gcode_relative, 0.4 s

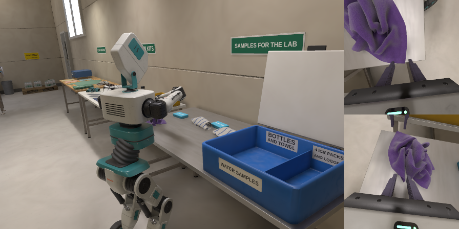R 510 244 55, 20 53 -82, 94 -34 0, 36. L 558 508 57, 0 0 -100, -94 35 0, 50. Base. Camera -962 -1156 687, 75 60 -28, 61 -79 -7

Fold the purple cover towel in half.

T1 G91 G1 X0.5 Y1.0 Z-2.1
T2 G91 G1 X0.9 Y-0.4 Z-2.3
